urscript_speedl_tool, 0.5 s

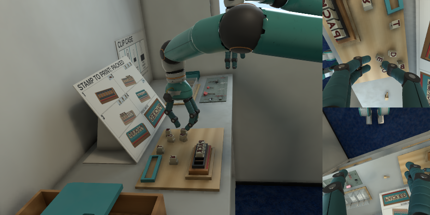R 241 224 988, 0 100 0, -50 0 -86, 126, tips 0 -75 146, 12 74 147, -12 74 147. L 16 371 824, 1 100 -1, -85 2 53, 24, tips 0 21 145, 12 -20 147, -12 -20 146. Camera 446, -5 35 94, 99 15 0

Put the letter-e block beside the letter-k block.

speedl(in_tool([0.000, 0.000, 0.000, 0.00, 0.00, 0.00]), a=5) # right
rq_move(0) # right
set_thumb([0.000, 0.000, 0.000]) # right
set_index([0.000, 0.000, 0.000]) # right
set_middle([0.000, 0.000, 0.000]) # right
speedl(in_tool([-0.020, 0.017, 0.024, -0.02, 0.00, -0.01]), a=5) # left
rq_move(207) # left
set_thumb([0.000, 0.000, 0.000]) # left
set_index([0.000, 0.000, 0.000]) # left
set_middle([0.000, 0.000, 0.000]) # left
